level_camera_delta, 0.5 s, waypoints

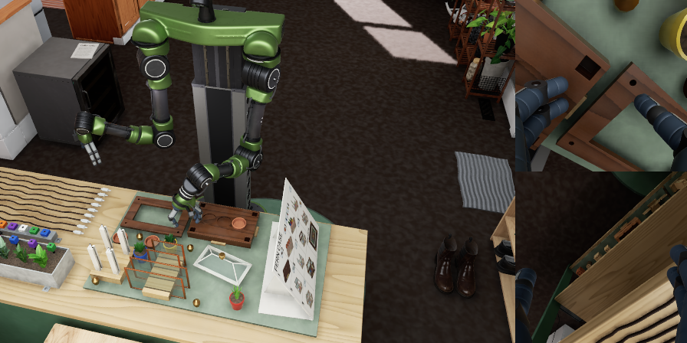R -761 1413 1590, 0 100 0, 63 0 -77, 126, tips 0 -75 146, 12 74 147, -12 74 147. L -267 1403 1179, -1 100 -1, -92 -1 -39, 64, tips 0 42 145, 12 -40 147, -12 -40 147. Base. Camera 2301, 1 69 72, 100 -1 0

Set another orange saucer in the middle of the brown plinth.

R500500500500500500500m500500500 L293508488499524499501t500500500i500500500m500500500 B500500500
